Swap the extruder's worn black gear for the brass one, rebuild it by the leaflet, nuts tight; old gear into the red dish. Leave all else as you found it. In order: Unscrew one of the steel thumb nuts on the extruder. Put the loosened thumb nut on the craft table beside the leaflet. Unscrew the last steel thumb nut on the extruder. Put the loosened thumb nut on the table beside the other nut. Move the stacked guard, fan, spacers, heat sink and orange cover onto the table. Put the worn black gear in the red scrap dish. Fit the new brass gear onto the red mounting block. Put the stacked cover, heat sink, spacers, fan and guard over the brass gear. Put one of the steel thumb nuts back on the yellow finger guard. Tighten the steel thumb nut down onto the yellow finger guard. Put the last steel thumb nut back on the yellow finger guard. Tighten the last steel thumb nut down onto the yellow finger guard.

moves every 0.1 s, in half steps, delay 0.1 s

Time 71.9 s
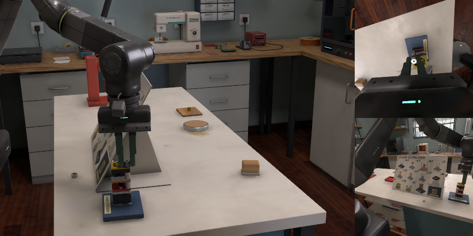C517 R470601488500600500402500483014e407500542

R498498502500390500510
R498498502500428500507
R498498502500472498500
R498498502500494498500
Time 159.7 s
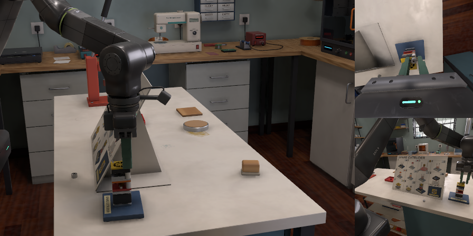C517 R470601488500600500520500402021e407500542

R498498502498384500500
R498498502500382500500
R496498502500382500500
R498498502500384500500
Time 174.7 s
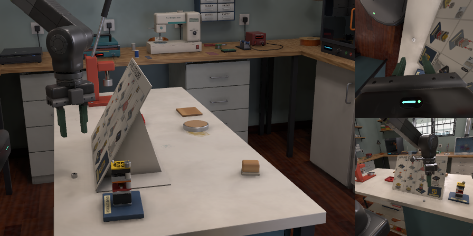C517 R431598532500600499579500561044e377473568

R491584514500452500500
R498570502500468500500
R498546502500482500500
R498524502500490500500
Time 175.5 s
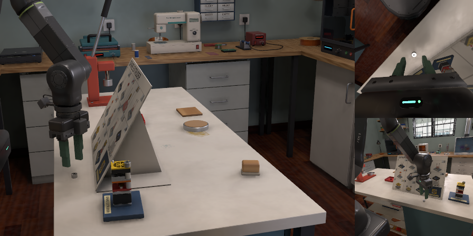C517 R429619537500600500544500590044e391480565

hold
R500518502500500500481
R500538502
R500540502
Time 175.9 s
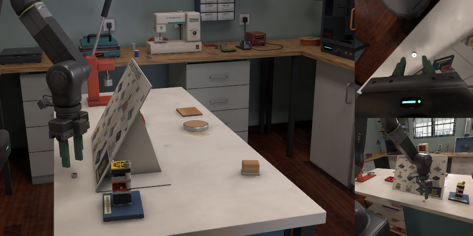C517 R428620537500600500544500590044e392481565

R498532502
R498522502
R498514500
hold
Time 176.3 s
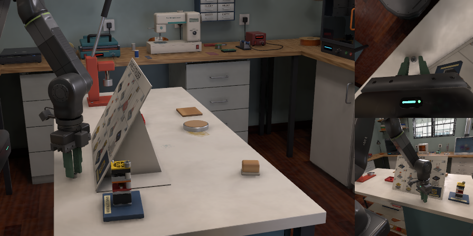C517 R429628537500600500544500590025e398486563

hold
R498498502500500498475
hold
hold
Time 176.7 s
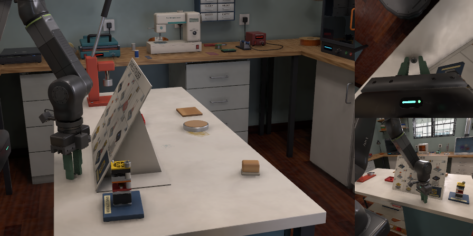C517 R429629537500600500544500590025e399486563

hold
hold
hold
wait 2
R498476500
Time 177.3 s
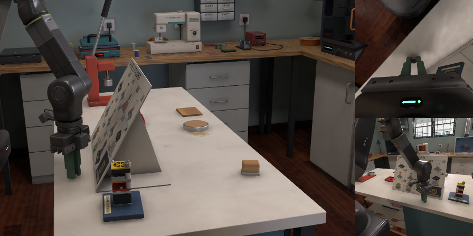C517 R429629537500600500544500590014e399486563

R498448500
R498420502
R500402502
R502394498500494502500
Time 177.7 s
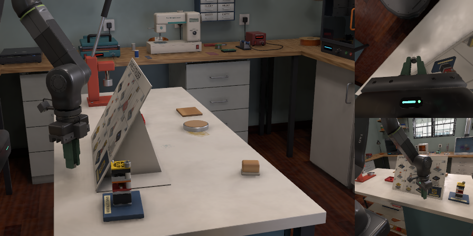C517 R429619537501600500544499590014e390480565

R504398492500484502500
R517420477500454500500
R530448461500424500500
R536474452500408500500
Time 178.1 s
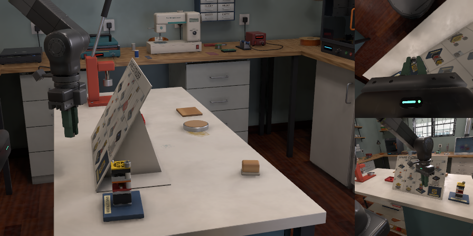C517 R430597535500600500528500596014e375473569

R538492450500404500500
R538498450498404500500
R536500452498404500500
R534500454498404500500
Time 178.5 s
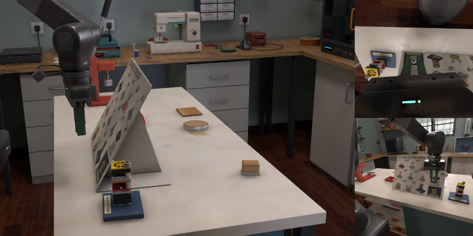C517 R439594524500600501458499591014e381476564

R536500452500404498500
R536498452500402498500
R536498452498402500500
R536498452498404500500
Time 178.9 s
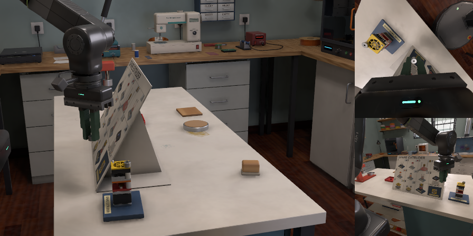C517 R447594513500600501408500539014e388481557

R536498452500404498500
R534498452500404498500
R534498456498408500500
R528500465498424500500
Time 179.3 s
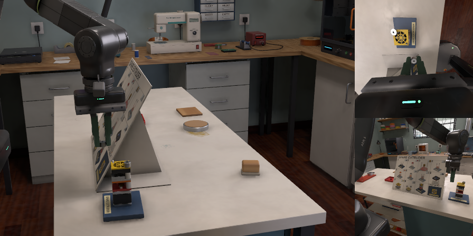C517 R456594502500600501406500467014e395486551

R519498475500444500500
R511496483500466498500
R504498492500482498500
R500498498500492500500
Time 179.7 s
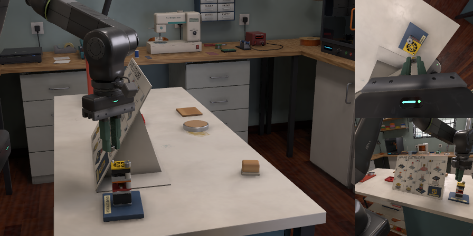C517 R461594495500600500429500430014e399491547

hold
hold
R500512502500498498500
R500524502500494498500
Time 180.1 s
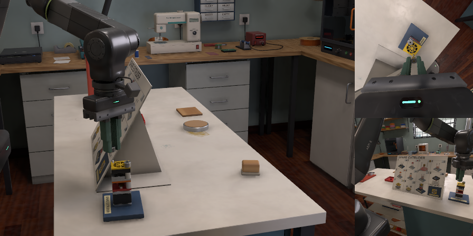C517 R461594495499600500432500427014e399491547

R498524502
R498516502
R498510502
R498506502
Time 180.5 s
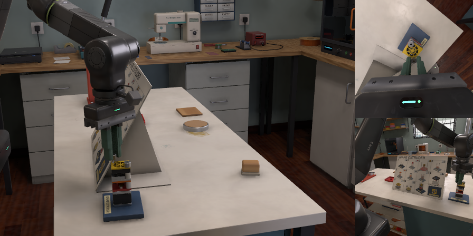C517 R461599495500600500434500425014e401493546

R498502500
hold
hold
R498500500498548500504
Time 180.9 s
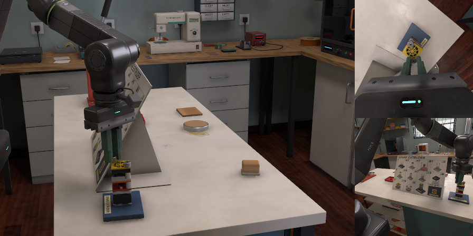C517 R461600495500600500434500425014e401493546

R498500500498598500500
R498500500500616500500
R498500500500618500500
R498500500500620500500
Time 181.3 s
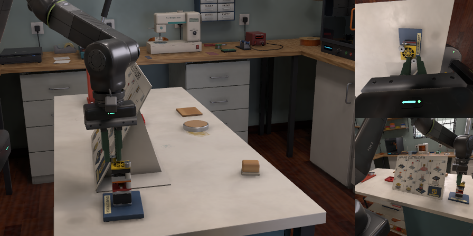C517 R461600495500600500401500485015e401493546

R498500500500620500500
R498500500500618500500
R498500500500618500500
R498500502500618500500
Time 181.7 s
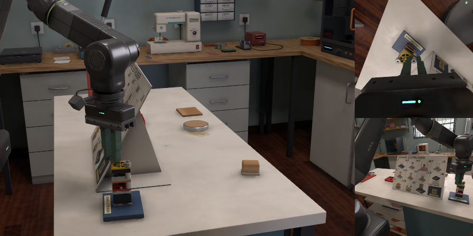C517 R461600495500600500426500568015e401493546

R498500502500618500500
R498500502500618500500
R498500502500620500500
R498500502500620500500
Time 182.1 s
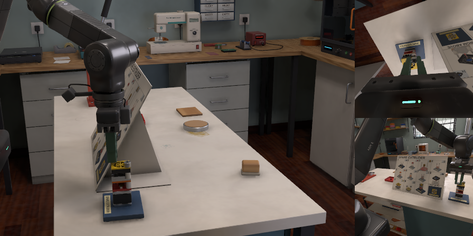C517 R461600495500600500506500600015e401493546

R498500502500618500500
R498500502500618500500
R498500502500618500500
R498500502500618500500
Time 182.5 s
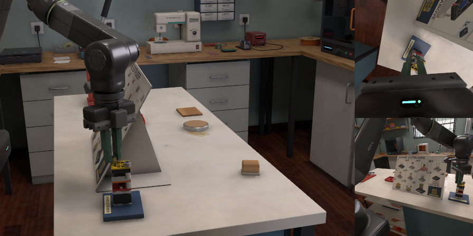C517 R461600495500600500582500558015e401493546

R498500502500620500500
R498500502500620500500
R500500502500618498500
R500500500500618498500
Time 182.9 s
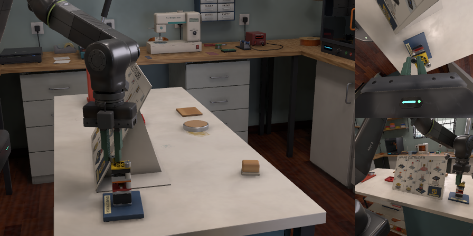C517 R461600495500600500596500472015e401493546

R500500500500618500500
R498500500500618500500
R498500500500618498500
R498500500500620500500
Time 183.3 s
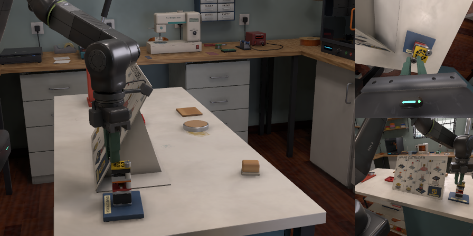C517 R461600495500600500539500408015e401493546

R498500500500612500510
R498500500498572500506
R498500500498530500500
hold
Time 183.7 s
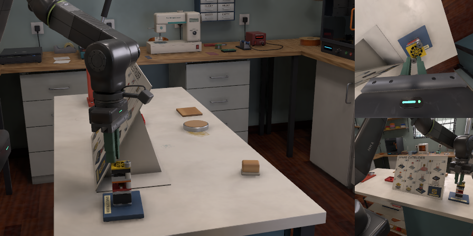C517 R461600495500600500474500403015e401493546

R498498500500492500500
R498498502500450500500
R498498504500406500500
R498498502500388500500
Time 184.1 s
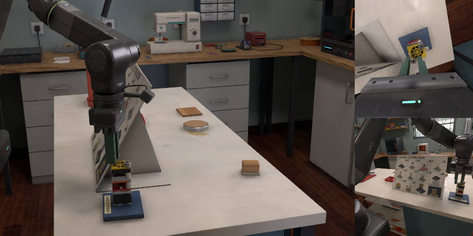C517 R461601495500600500499500400021e401493546

R498498502500384500500
R498498502500382498500
R498498502500382498500
R498496502500384500500
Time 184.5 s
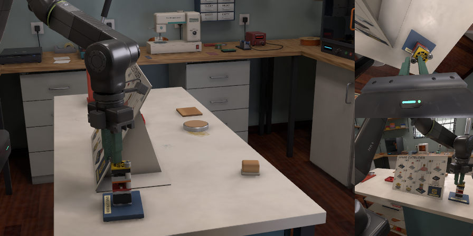C517 R461601495500600500577500436021e401493546

R498498502500384500500
R498498502500382500500
R498498500500382500500
R498498500500384500500
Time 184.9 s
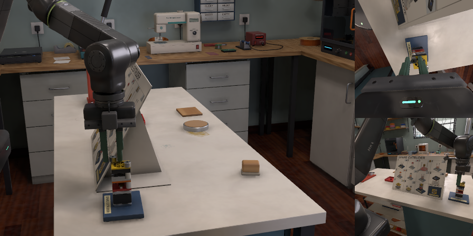C517 R461600495500600500598500520021e401493546

R498498502500384500500
R498498502498384500500
R498498502498382500500
R498498502500382500500
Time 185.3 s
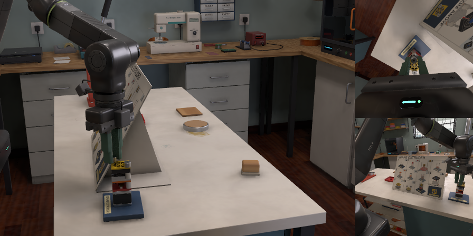C517 R461601495500600500546500589021e401493546

R498498502500384500500
R498498502500384500500
R498498502500382500500
R498498502500382500500
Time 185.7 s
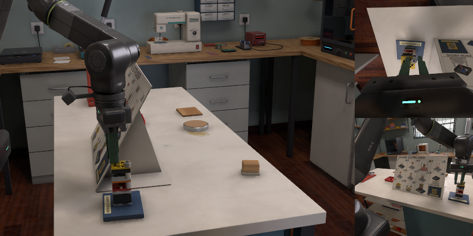C517 R461600495500600500460500592021e401493546

R498498502500384500500
R498498502500384500500
R498498502500382500500
R498498502500382500500
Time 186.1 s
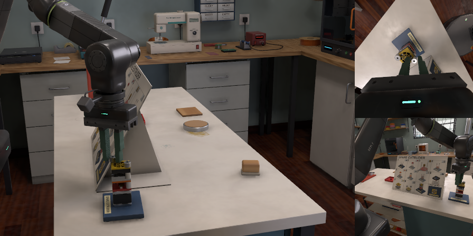C517 R461601495500600500404499526021e401493546

R498498502500384498500
R498498502500384498500
R496498500498390500489
R498498500498430500500
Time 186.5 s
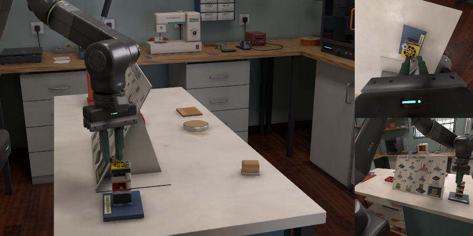C517 R461601495500600500419500442021e401493546

R498498502500472500500
hold
hold
hold
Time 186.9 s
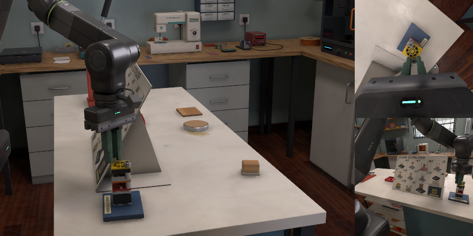C517 R461601495500600500433500425014e401493546

hold
R498498502500500500495
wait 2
R498498502500550500500
R498498502500598500500
R498498502500614500500
R498498502500616500500
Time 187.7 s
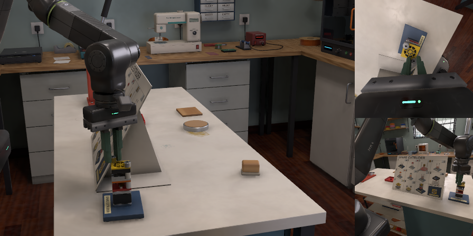C517 R461601495500600500411500454014e401493546

R498498502500618500500
R498498502500618500500
R498498502500618500500
R498498502500616500500
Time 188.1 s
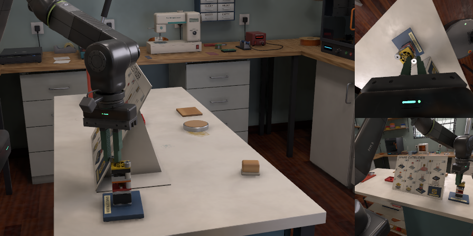C517 R461601495500600500409500541014e401493546

R498498502500616500500
R498498500500618500500
R498498500500618500500
R500498500500616500500
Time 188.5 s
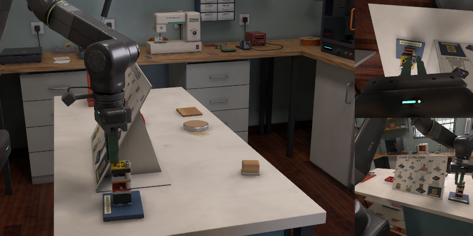C517 R461601495500600500474500597014e401493546

R500498500500616500500
R500498500500618500500
R500498500500618500500
R498498500498616500500
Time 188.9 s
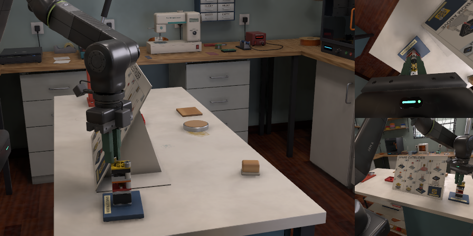C517 R461601495500600501559500581014e401493546

R498498500498616500500
R498498500498618498500
R498498500500618498500
R498498500500616500500
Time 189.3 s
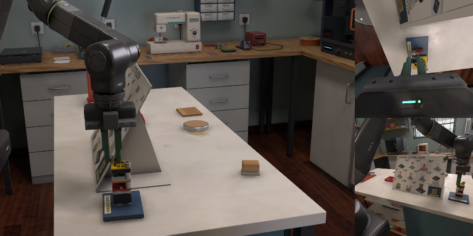C517 R461601495500600500600500505014e401493546

R498498500500616500500
R498498500498618500500
R498498500498618500500
R498498500500616500500
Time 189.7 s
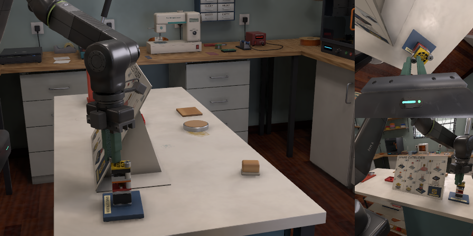C517 R461601495500600500566500425014e401493546

R498498500500616500500
R498498500498610500510
R498498500498572500507
R498498500500528500500
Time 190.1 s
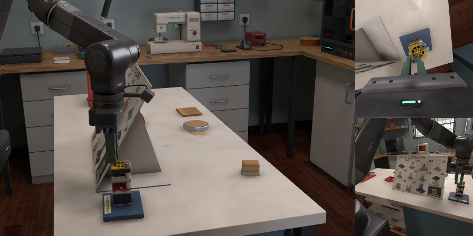C517 R461601495500600500486500401014e401493546

R498498500500506500500
R498498502498492500500
R498498504498450500500
R498498504500406500500
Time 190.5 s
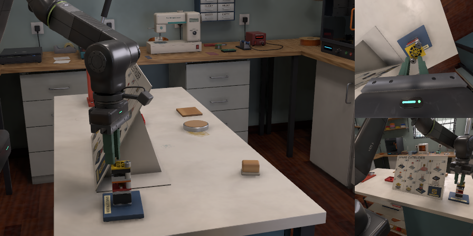C517 R461601494500600500475500403021e401493546

R498498502500388500500
R498498500500384500500
R498498502500382500500
R498498502500382500500
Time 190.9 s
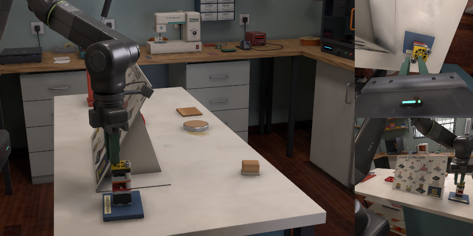C517 R461601495500600500551500414021e401493546

R498498502500384500500
R498498502500384500500
R498498502500382500500
R498498502500382500500
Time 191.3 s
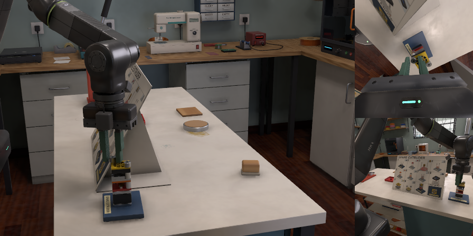C517 R461601495500600500599500486021e401493546

R498498502500384500500
R498498502500384500500
R498498500500382500500
R498498500500382500500
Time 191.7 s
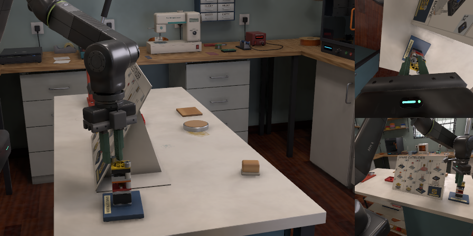C517 R461601495500600500573500568021e401493546

R498498502500384500500
R498498502500384500500
R498498502498382500500
R498498502498382500500
